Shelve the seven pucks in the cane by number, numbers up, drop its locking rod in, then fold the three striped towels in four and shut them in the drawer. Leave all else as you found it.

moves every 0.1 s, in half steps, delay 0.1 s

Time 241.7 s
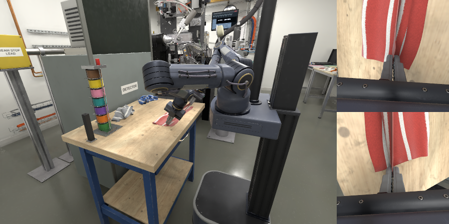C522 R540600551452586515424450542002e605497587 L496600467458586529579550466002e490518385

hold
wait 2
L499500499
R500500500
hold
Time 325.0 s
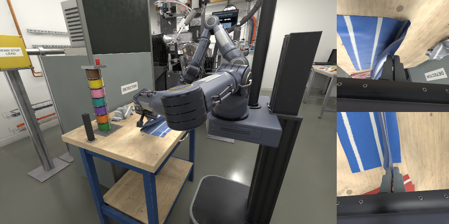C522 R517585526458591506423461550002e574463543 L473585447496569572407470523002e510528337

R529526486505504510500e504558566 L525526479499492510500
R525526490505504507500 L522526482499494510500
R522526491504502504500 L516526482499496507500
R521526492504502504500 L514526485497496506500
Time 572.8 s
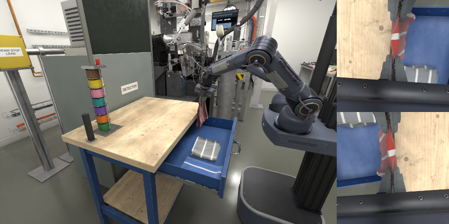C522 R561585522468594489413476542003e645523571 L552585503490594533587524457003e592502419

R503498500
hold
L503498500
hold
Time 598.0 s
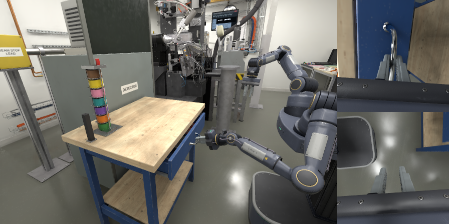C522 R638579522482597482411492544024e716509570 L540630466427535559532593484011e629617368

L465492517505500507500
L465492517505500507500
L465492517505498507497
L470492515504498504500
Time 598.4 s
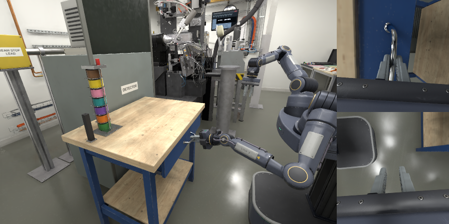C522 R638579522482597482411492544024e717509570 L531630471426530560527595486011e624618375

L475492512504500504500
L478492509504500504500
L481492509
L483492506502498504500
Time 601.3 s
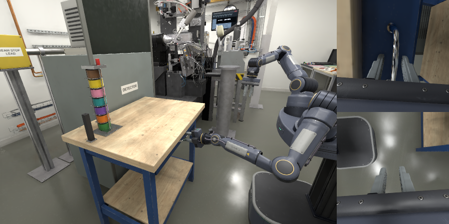C522 R638579522482597482411492544024e716509570 L521629476425525561522597488034e618616381

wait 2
L503498497
L512496490
L525492482
L529490478
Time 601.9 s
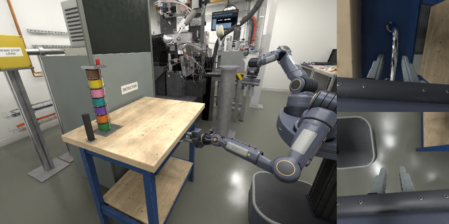C522 R638579522482597482411492544024e717509570 L522629474425525561523597488034e619616380

L529488478
L529490478
L530490479
L537484474500498497500
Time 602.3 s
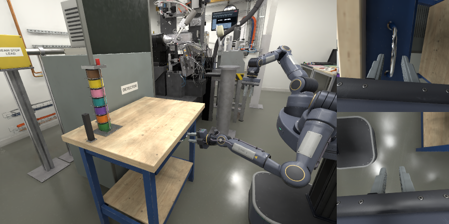C522 R638579522482597482411492544024e717509570 L528628470425525561523597488034e624618375

L545478466498498493500
L548476463495500490500e521482457
L548474463494500489500
L551474462494500489500
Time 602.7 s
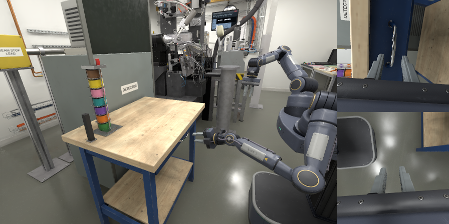C522 R638579522482597482411492544024e716509570 L537624463425529560527595487034e630616367

L547476464495500490500
L529486478498502493500
L510494493
L501498501500500500500
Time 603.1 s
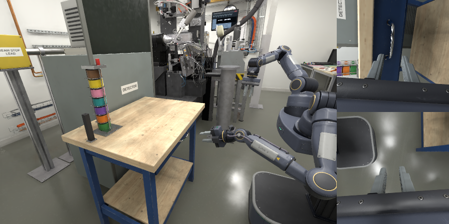C522 R638579522482597482411492544024e716509570 L546619456428536559533593484034e633611358

L500498500
hold
hold
hold
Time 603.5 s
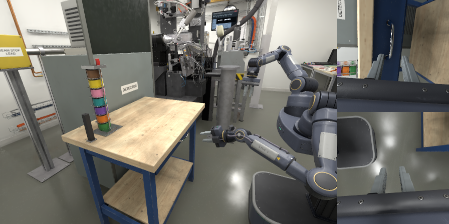C522 R638579522482597482411492544024e716509570 L546619456428536559534593484034e633611358

R503498500500500500521 L517482491497498494519
R503498500500500500540 L532466483493496490538
R501498499500500500540 L537460480491496489500
R501500499500500500540 L539462481491496486540
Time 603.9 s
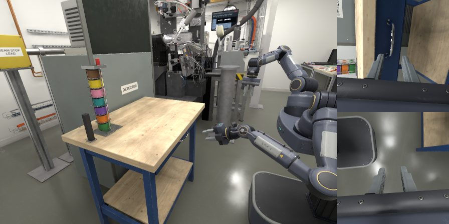C522 R638578522482597482411492544037e716509570 L551615453429542556538591481043e632608356

R500500500500500500540 L539462481491496486540
R503500500500500500540 L537464483492496488540e482466484
R503498500500500500537 L536462481492496488531e482464487
L536464481492498488500e482462487
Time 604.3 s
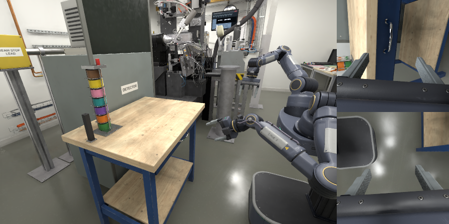C522 R638579522482597482411492544102e716509570 L560606448432553550549584477107e628598350

L524478489494498492500
hold
hold
hold
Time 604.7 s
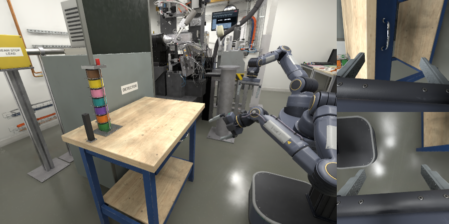C522 R638579522482597482411492544110e716509570 L562603447434557548552582475110e626595349

hold
hold
hold
hold
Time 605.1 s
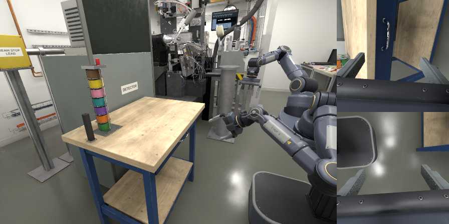C522 R638579522482597482411492544110e716509570 L562603447434557548552582475110e626595349

hold
hold
hold
hold
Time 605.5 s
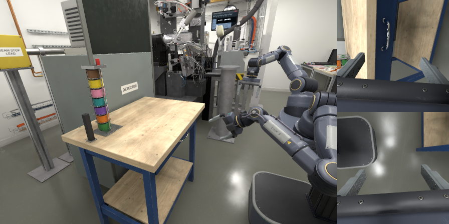C522 R638579522482597482411492544110e716509570 L562603447434557548552582475110e626595349

done
